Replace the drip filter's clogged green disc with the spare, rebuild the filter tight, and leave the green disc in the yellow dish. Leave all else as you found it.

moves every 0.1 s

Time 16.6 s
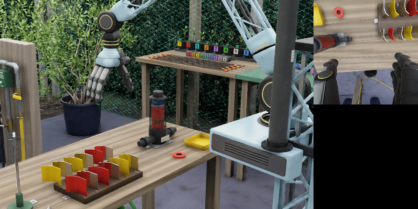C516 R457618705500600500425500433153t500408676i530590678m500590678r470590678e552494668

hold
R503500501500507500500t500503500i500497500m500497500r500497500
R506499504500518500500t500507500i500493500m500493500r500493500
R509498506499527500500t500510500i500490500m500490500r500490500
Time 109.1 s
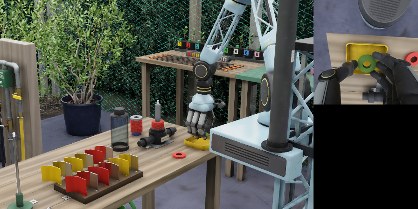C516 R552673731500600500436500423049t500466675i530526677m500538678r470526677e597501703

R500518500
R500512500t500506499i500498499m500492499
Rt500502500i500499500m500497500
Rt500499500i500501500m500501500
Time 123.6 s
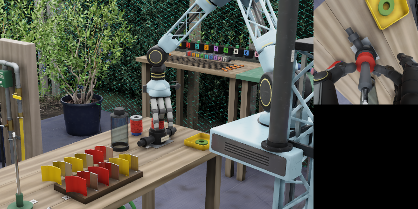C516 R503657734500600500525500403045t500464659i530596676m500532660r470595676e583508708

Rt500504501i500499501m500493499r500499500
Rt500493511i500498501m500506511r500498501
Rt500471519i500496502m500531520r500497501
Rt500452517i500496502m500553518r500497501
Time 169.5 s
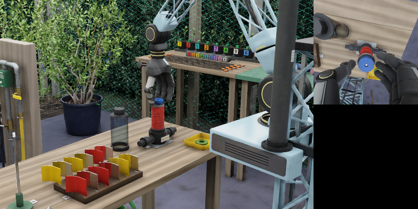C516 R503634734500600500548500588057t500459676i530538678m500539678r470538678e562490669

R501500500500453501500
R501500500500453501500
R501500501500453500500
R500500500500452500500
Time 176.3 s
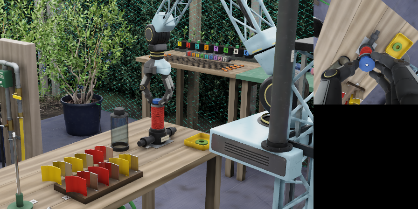C516 R502635734500600500596500472040t500471676i530522677m500534679r470522676e551491660

R501499501500549500500
R501499501500539500500
R501499500500520500500
hold
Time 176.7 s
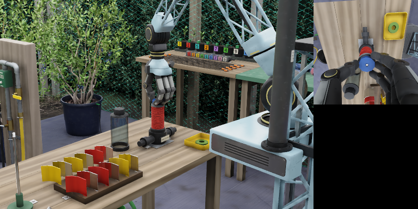C516 R502635735500600500569500427040t500471676i530522677m500534679r470522676e547492656

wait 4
Rt500505499m500492498
R501499499t500499500m500499500
Ri500501500m500501500r500501500
R502499498
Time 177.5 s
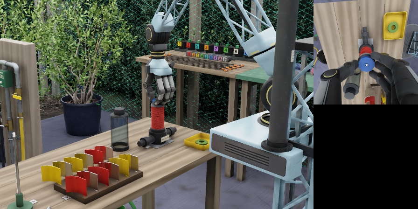C516 R503635734500600500569500427043t500469676i530522677m500534679r470522676e547492656

R502500498t500500499i500502500m500501500r500502500
R502500498500496500500i500502500m500502500r500502500
R501500499500480500500t500497499i500506500m500505500r500506500
R501500499500463500500t500494499i500512501m500507499r500512501
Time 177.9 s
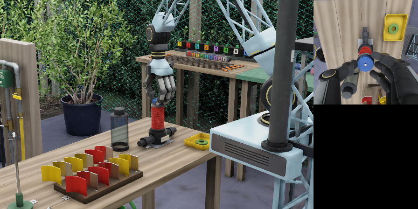C516 R503635734500600500576500436048t500465676i530525677m500536679r470524677e548492657

R501500500500454500500t500491499i500513501m500506499r500513501
R500500500500452501500t500492500i500510501m500503499r500510501
R499500500500451501500t500497501m500500499r500506501
R500499500500451500500m500498500e516497514
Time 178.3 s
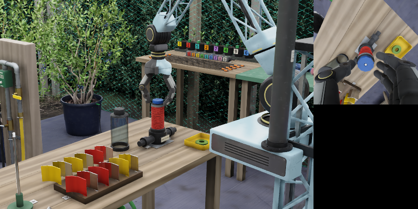C516 R503635734500600500600500499061t500458676i530537678m500541678r470537678e554490661

R500499500500452500500t500502500m500497500
R500500500500452500500i500501500
R500500499500452500500
R500500500499452500500
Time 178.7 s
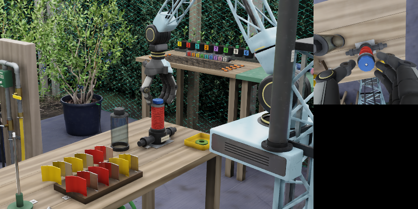C516 R503635734500600501577499564057t500459676i530538678m500539678r470538678e559489666

R500500500499452501500
R500500501499452501500
R501500500500452500500
R501500500500452500500
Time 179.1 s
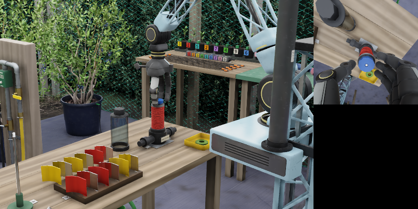C516 R503634734500600500518500598056t500459676i530538678m500539678r470538678e564489671

R500500500500452500500
R500500501500452500500t500501500i500499500m500498500r500498500
R500500500499452500500t500505500i500496500m500495500r500495500
R501500500499453500500t500508500i500492500m500491500r500492500
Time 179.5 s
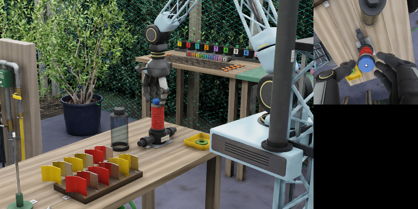C516 R503635734500600500450500587054t500460676i530537678m500537678r470536678e568490675

R501500501500465501500t500511500i500489500m500489500r500489500
R501500500500483501500t500512500i500489500m500488500r500488500
Rt500512500i500489500m500501499r500489500
Rt500504498i500500499m500495498r500499499
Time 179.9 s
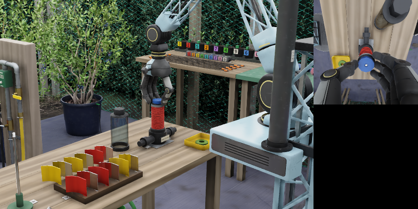C516 R503634734500600500425500566041t500469677i530525678m500533679r470524678e571490677

R500500499t500513495i500498498m500489496r500497498
R500500499t500521491i500494497m500481495r500494496
R501500499t500523491i500492497m500481495r500492497
R501499499t500523492i500491498m500479495r500492498
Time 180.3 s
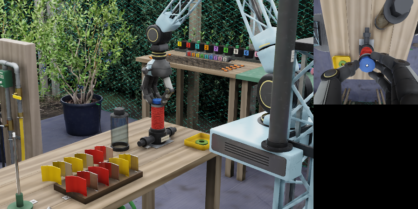C516 R504635734500600500425500566039t500472675i530520675m500534678r470519675e571490677

R500499499500512499500t500522492m500476494
R499499499500531499500t500522492m500475494
R499499499500544500500t500523491i500496499m500473493
R499499500499548500500e491500492
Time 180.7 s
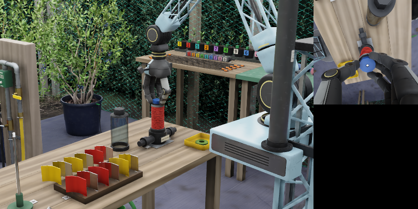C516 R504635733500600501454499589039t500473675i530517675m500535679r470515675e569489674

R499499500499549500500
R499499501499549499500
R499499501500549499500
R498499502500550500500t500522491i500500501r500498499
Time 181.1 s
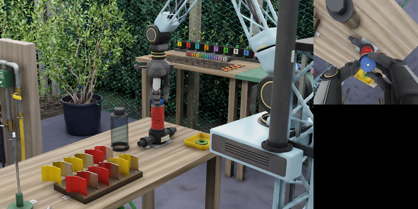C516 R503635733500600500521500598041t500473675i530514674m500538680r470514675e564489670

R499499503500551500500i500502501m500469491r500498499
R499499503500550500500
R500499503500537500500
R501499502500518500500t500523491i500501500r500495498
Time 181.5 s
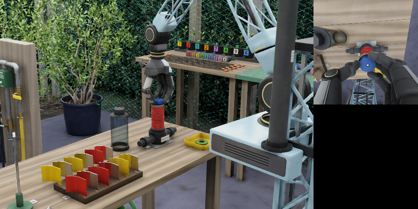C516 R502635733500600500576500565038t500474675i530513674m500535679r470516675e559490666

R502500501500506500500
Rt500522492r500493498
hold
hold
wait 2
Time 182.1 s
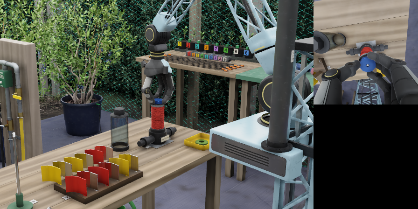C516 R502635733500600500578500562038t500474675i530512674m500535679r470515675e559490666

R502499502500517500500
R502499502500530500500
R502500501500524500500i500505502m500471491r500496499
R503500500500511500500
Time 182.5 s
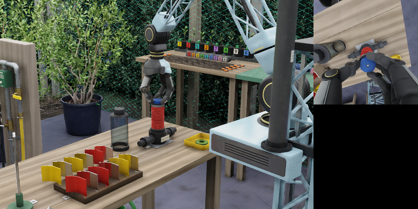C516 R502635734499600501591500541040t500473675i530510673m500536679r470515675e557490664

hold
Ri500508503m500469491r500495498
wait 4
Rt500512497i500504502m500484497r500497499
R504500500t500501500i500501500m500499500r500499500
Rt500499500m500501500r500501500
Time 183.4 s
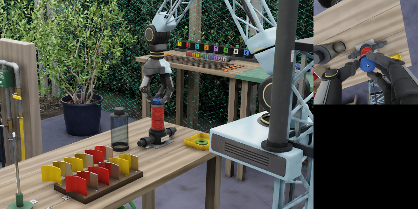C516 R502634734499600501592500540041t500472676i530509673m500536680r470515675e557490664

R504500500i500502500
R505500500t500500499i500504501m500501500r500502500
R505500500t500500499i500505501m500501500
Rt500497500i500511502m500505500r500507501
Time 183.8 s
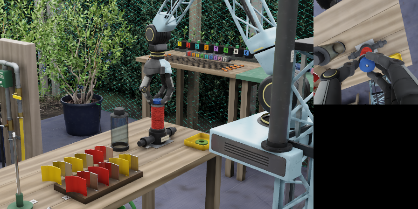C516 R502635734499600500593501538046t500469676i530507672m500538680r470515675e557490664

Rt500492500i500519504m500506499r500518502
Rt500488500i500531505m500508499r500525503
Rt500485499i500528503m500508498r500521502
Rt500491500i500517502m500504499r500512501
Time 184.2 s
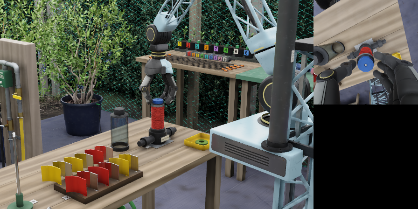C516 R503635734500600500593500537064t500458676i530535678m500545679r470537678e557490664

Rt500497500m500501499
Rt500501500m500498500
Rt500502500
Rm500497500
Rm500497500
Rm500497500
Rm500497500
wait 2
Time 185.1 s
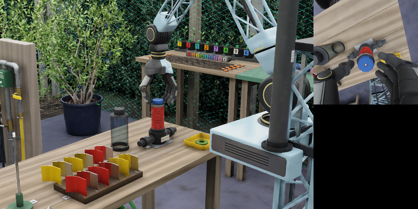C516 R503635734500600500593500537064t500456676i530542678m500542678r470541678e557490664

R500496500499487500500
R500492500500473500500t500504500i500498500m500498500r500498500
R501488501500463500500t500501500i500499500r500499500
R500486500500459500500t500503500i500498500r500498500
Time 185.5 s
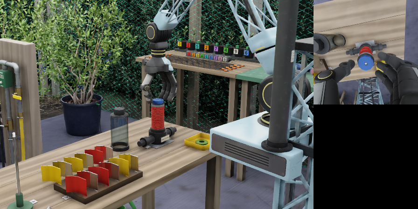C516 R503632734500600500576500565061t500457676i530541678m500541678r470540678e560489665

R498486499500457500500t500500501i500499500r500500501
R497489499500456500500r500501500e515497508
R495492498499456500500t500499500r500501500
R494494498499456500500
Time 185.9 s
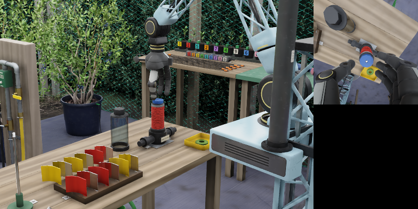C516 R502627734500600500522500597060t500457676i530540678m500540678r470541678e566487668

R491496496500456500500
R489497495500456500500
R488499495500456500500
R487501494499456500500
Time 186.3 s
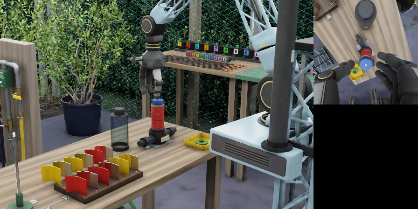C516 R498626732500600500459500591061t500457676i530540678m500540678r470541678e568488671

R487501494500456500500
R486501494500456501500
R486500494500457501500
R487500495500457500500
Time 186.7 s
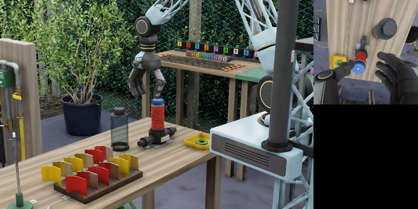C516 R492626729500600500413500549061t500457676i530540678m500540678r470541678e569489675

R487501495500456500500
R487501494499456500500
R487501494499456500500
R487501494500456500500
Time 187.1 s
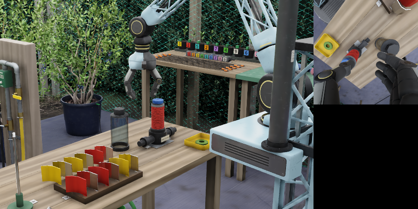C516 R487626727500600500400500495061t500457676i530540678m500540678r470541678e569492680

R486501494500456500500
R486500495500456501500e504508517
R487501495500457501500e504509519
R488501495500457500500
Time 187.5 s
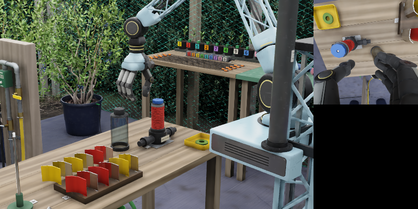C516 R481627725500600500428500430061t500457676i530540678m500540678r470541678e570495687

R487501494500456500500
R486501493499456500500
R487501494499456500500
R486501495500456500500
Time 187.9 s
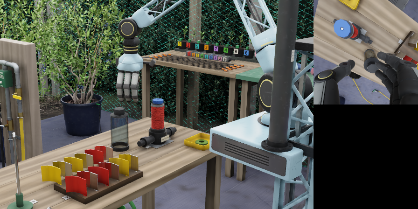C516 R475627722500600500484500401061t500457676i530540678m500540678r470541678e571500694

R487501494500456500500
R486500494500456501500
R487501495499457501500
R487501495500457500500
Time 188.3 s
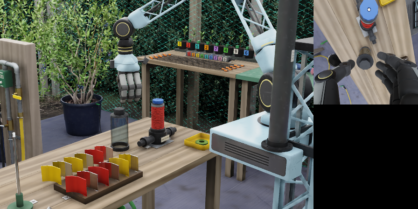C516 R469627720500600500546500411061t500457676i530540678m500540678r470541678e571505701

R486501494500456500500
R486501494500457500500
R489501495500463501500
R492501496500471501500
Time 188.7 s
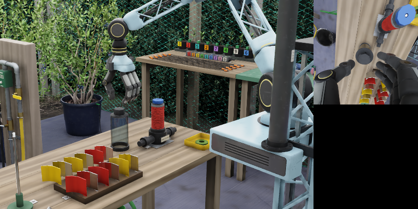C516 R464627718500600500586500449061t500457676i530540678m500540678r470541678e569512708

R496500497500484500500
hold
hold
hold
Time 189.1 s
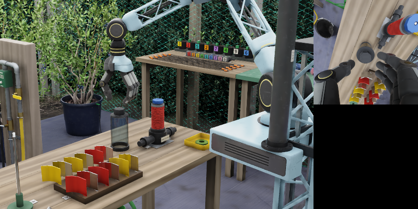C516 R463628717500600501594500467061t500457676i530540678m500540678r470541678e569514709

hold
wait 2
R500503500500513500500e498500499
R500508501500528500500
R499512501500538500500
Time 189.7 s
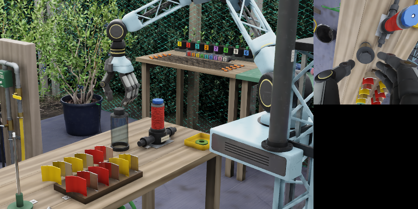C516 R463629717500600500586500449061t500457676i530540678m500540678r470541678e568513708

R500513501500541500500t500502500i500498500m500498500r500498500
R500516500500537500500t500505500i500495500m500495500r500495500
R501520501500529500500t500509500i500491500m500491500r500491500
R500520501500517500500t500511500i500489500m500489500r500489500
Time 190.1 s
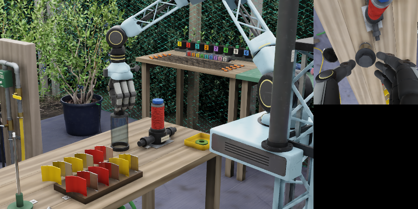C516 R463636718500600500549500413053t500460676i530536678m500536678r470537678e563512704

R500515500t500512500i500488500m500488500r500488500
R501508499t500512500i500490500m500498500r500489500
R501503500t500503499i500500499m500498499r500500499
Rt500508497i500500499m500494498r500500499
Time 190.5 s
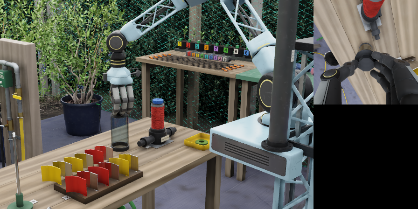C516 R463640718500600500544500410042t500469676i530525678m500533679r470525678e562513704

R500502500t500513495i500498498m500488497r500498498
R500501501i500496498m500488497
R499501502t500515496i500493499m500485497r500494499
R499501502i500495499m500484497
